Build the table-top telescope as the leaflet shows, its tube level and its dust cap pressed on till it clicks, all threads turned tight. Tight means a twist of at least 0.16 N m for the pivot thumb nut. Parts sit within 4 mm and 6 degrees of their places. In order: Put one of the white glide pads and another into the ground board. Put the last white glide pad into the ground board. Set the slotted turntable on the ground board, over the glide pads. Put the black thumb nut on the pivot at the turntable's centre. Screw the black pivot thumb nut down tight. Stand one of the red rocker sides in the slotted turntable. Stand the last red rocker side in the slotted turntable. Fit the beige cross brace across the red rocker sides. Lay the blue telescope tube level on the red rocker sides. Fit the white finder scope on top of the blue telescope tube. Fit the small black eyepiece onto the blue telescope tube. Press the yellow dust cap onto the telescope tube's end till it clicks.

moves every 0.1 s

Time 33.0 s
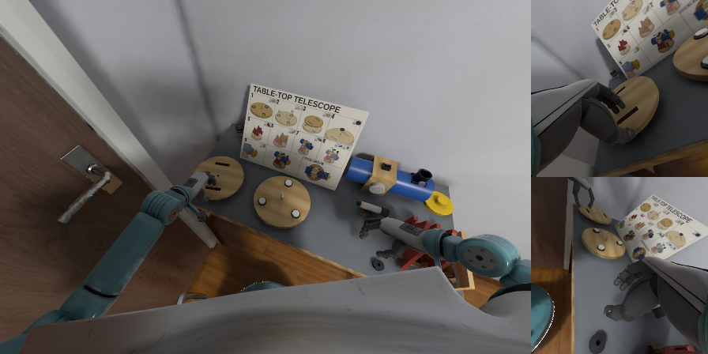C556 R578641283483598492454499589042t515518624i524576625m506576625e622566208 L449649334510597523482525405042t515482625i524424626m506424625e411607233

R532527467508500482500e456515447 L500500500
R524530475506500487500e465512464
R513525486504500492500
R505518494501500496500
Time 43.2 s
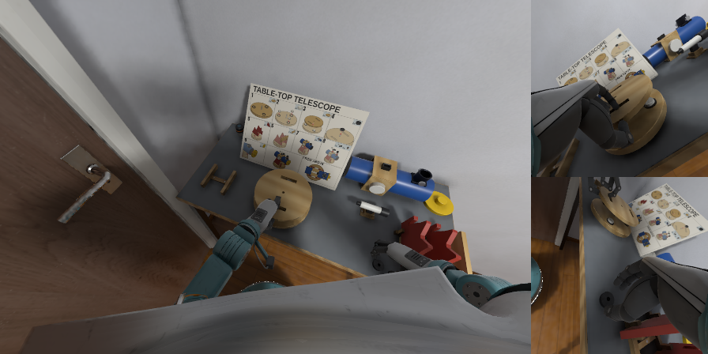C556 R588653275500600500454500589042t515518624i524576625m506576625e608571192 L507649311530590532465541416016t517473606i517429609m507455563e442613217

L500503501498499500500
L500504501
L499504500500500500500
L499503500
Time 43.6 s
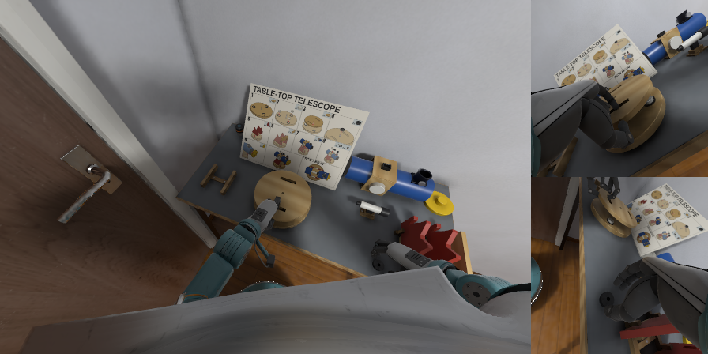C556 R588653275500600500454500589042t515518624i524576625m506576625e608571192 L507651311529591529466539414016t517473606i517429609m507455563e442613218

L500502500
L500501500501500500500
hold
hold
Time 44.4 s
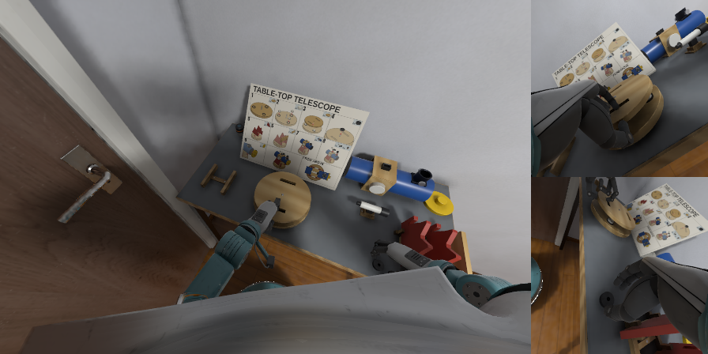C556 R588653275500600500454500589042t515518624i524576625m506576625e608571192 L507654311529591530465539415016t517473606i517429609m507455563e443613218

L500509500500500499500
L500507500
L500505500
Lt500485497i505521483
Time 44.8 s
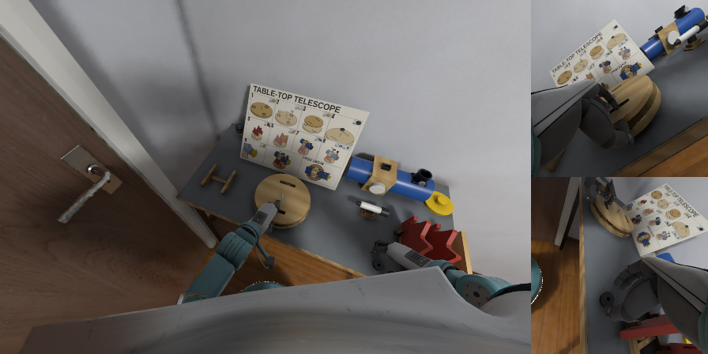C556 R588653275500600500454500589042t515518624i524576625m506576625e608571192 L507657311530591529466538414016t517474606i517429609m507455563e443613219

hold
hold
L500500500t500492498i503512493
Lt500499499i500500501
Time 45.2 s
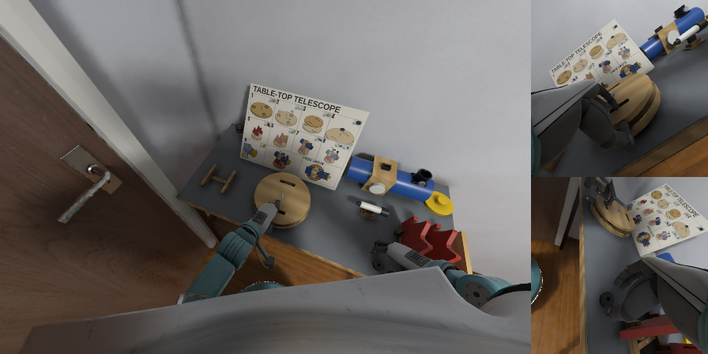C556 R588653275500600500454500589042t515518624i524576625m506576625e608571192 L507657311529591529465538414017t517475607i517430608m507455563e443613219

Lt500500499i499498501
Lt500501499i499498500
Lt499502501i499497500
L499500500t499503500i499497499
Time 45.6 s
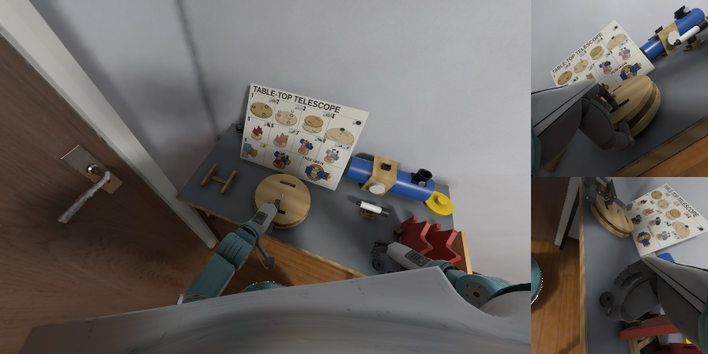C556 R588653275500600500454500589042t515518624i524576625m506576625e608571192 L508656312530591530466539415021t517477607i516427609m507455563e443613218

L499495499500501500500t498504501i499496500
L500488500t500503500m500500501
L499479503497501496500t500502500i500499500m500501505
L497473506492502491500t500502499i500500499m500502507
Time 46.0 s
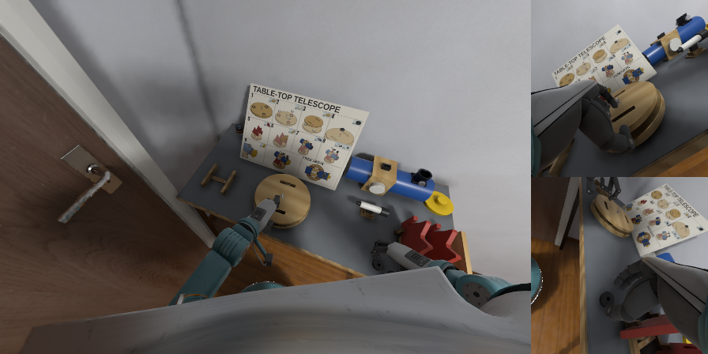C556 R588653275500600500454500589042t515518624i524576625m506576625e608571192 L507651312532591528466538414025t516480607i516424609m507456565e441613220

L495475514487504486500m500501507
L494480521484505481500t500501500m499500506
L493486525482505479500
L493491527482506478500m500499503
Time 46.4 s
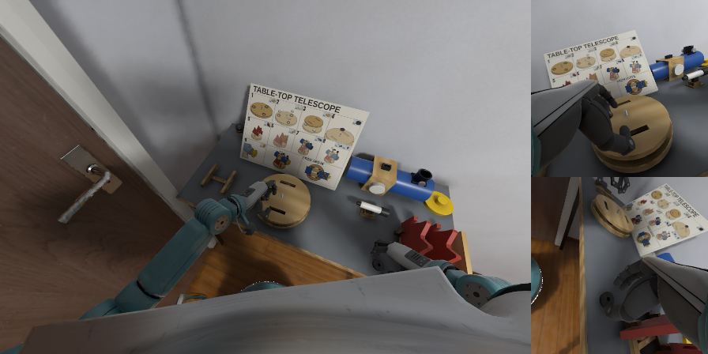C556 R588653275500600500454500589042t515518624i524576625m506576625e608571192 L506642319555583506468527409026t516482607i516424608m506457573e428611237

L492495528482505478500e478482546
L491498528482504479500e496486537
L493504527483505479500
L494510525484505480500
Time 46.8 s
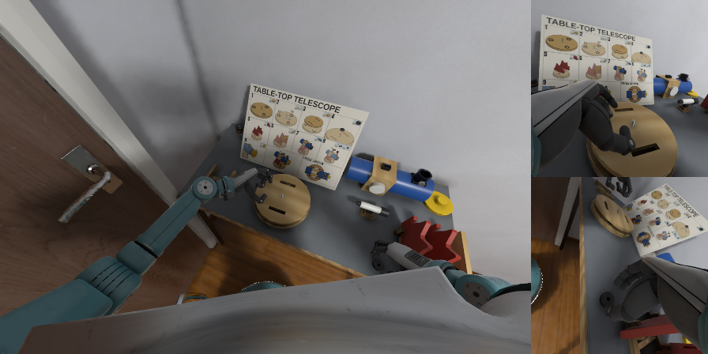C556 R588653275500600500454500589042t515518624i524576625m506576625e608572192 L503642331579557479467511406026t516482607i516424608m506456574e424604254

L496513517489503485500
L499513506494501492500
L500509501497500497500
hold
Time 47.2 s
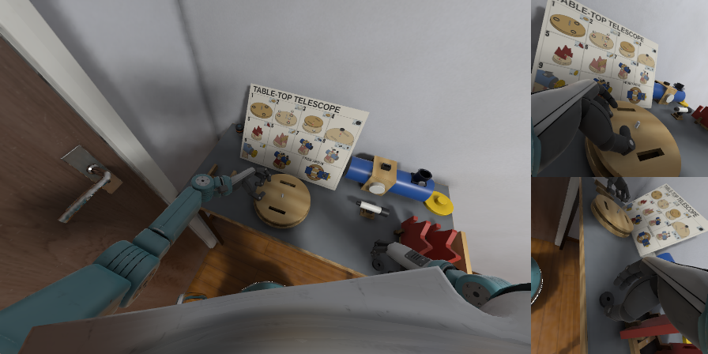C556 R588653275500600500454500589042t515518624i524576625m506576625e608572192 L502645334585545473466507406026t516482607i516424608m506456574e432602262

hold
hold
hold
Lt501501503i500498505m500500503
Lt502508512i501489514m499498520
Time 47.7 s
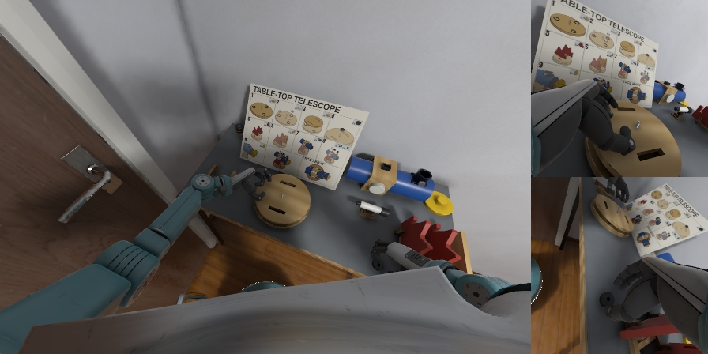C556 R588653275500600500454500589042t515518624i524576625m506576625e608571192 L502646334585545473466507406028t517483609i516422612m506456577e433602262

Lt503519516i503478516m498477541
Lt499526512i505477509m499453543
Lt498521504i506484502m501443527
Lt498511500i505494500m502465509
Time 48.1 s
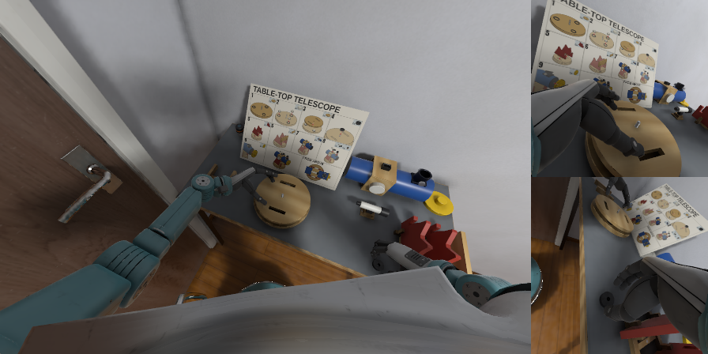C556 R588653275500600500454500589042t515518624i524576625m506576625e608571192 L502646334585545473466507406095t517509624i522395624m505405626e433602262

Lt498505499i503498500m501481501
hold
hold
R500503500
